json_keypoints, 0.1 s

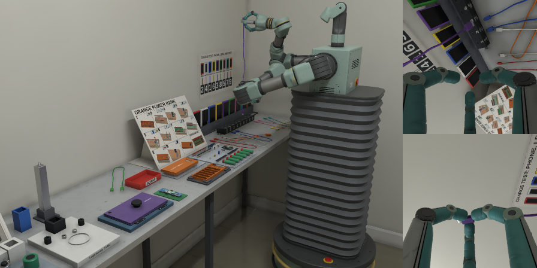R 566 -56 647, 100 1 7, 6 50 -87, 12, tips 0 -13 133, 11 5 132, -15 8 134. L 497 16 236, 74 1 -68, -68 0 -74, 36, tips 0 26 132, 23 -13 132, -23 -13 132. Base. Camera -467 1975 679, 52 -80 -29, -84 -54 0
{"right": {"points": [445.9, -56.8, 638.3, 564.6, -64.1, 660.8, 566.5, -48.3, 633.3], "thumb": [0.0, -12.8, 132.9], "index": [11.1, 4.6, 131.8], "middle": [-15.0, 7.8, 133.8]}, "left": {"points": [408.5, 14.9, 317.4, 478.1, 15.7, 215.7, 515.8, 15.8, 256.8], "thumb": [0.0, 25.8, 132.5], "index": [22.6, -12.7, 132.5], "middle": [-22.6, -12.7, 132.5]}, "base": [0.0, 0.0, 0.000]}

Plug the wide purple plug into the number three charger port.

{"right": {"points": [434.9, -40.1, 677.7, 554.0, -44.6, 695.5, 555.2, -34.4, 677.8], "thumb": [0.0, -5.9, 128.5], "index": [2.1, 0.6, 125.7], "middle": [-2.0, 0.8, 125.6]}, "left": {"points": [398.0, -17.9, 318.0, 466.9, -17.4, 215.8, 505.0, -17.4, 256.9], "thumb": [0.0, 25.9, 132.4], "index": [22.5, -13.5, 132.4], "middle": [-22.5, -13.5, 132.4]}, "base": [0.0, 0.1, 0.000]}
